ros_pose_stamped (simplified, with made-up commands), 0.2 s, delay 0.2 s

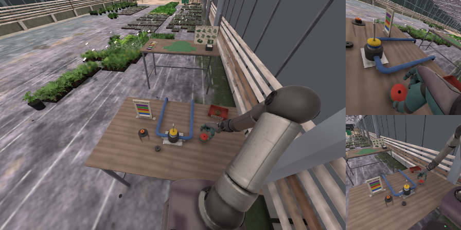R 476 -34 75, -16 23 -96, 81 58 0, 42, tips 15 8 124, 15 86 125, 6 44 74, -10 40 66, -21 39 59. Base. Camera 21 159 778, 66 5 -75, 8 -100 0
pose: {position: {x: 0.4757, y: -0.0338, z: 0.0749}, orientation: {x: -0.451, y: -0.881, z: -0.065, w: 0.125}}
gripper: {position: 0.0419}
thumb: {thumb_x: 0.0152, thumb_y: 0.0077, thumb_z: 0.1244}
index: {index_x: 0.0151, index_y: 0.0857, index_z: 0.1252}
middle: {middle_x: 0.0065, middle_y: 0.0435, middle_z: 0.0742}
ring: {ring_x: -0.0097, ring_y: 0.0402, ring_z: 0.0663}
little: {little_x: -0.0212, little_y: 0.0388, little_z: 0.0595}
base: {forward: 0.0000, left: 0.0000, turn_left: 0.000}

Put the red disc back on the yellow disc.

pose: {position: {x: 0.4755, y: -0.0358, z: 0.0717}, orientation: {x: -0.456, y: -0.879, z: -0.062, w: 0.123}}
thumb: {thumb_x: 0.0153, thumb_y: 0.0084, thumb_z: 0.1244}
middle: {middle_x: 0.0065, middle_y: 0.0442, middle_z: 0.0743}
ring: {ring_x: -0.0098, ring_y: 0.0402, ring_z: 0.0666}
little: {little_x: -0.0207, little_y: 0.0388, little_z: 0.0587}
base: {forward: -0.0001, left: 0.0001, turn_left: 0.000}
